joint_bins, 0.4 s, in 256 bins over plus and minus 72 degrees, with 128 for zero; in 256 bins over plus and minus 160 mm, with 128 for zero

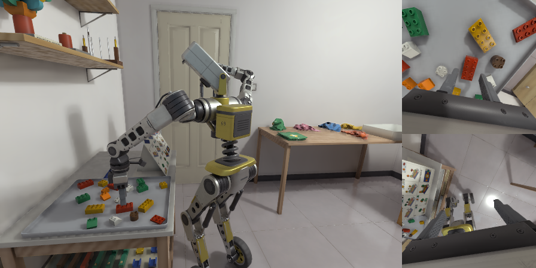R joints 148 46 -112 103 -47 103 -125, 345 -205 429, 0 0 -100, 0 -100 0, 110. L joints 73 143 -112 115 -90 55 -143, 24 553 61, 0 -1 -100, -93 38 -1, 48. Torso joints 381. Base. Camera -688 777 503, 72 -64 -25, -66 -75 1

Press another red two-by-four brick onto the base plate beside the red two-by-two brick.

128 128 128 128 128 128 128 255 126 127 127 128 128 124 128 112 128 128 128 128
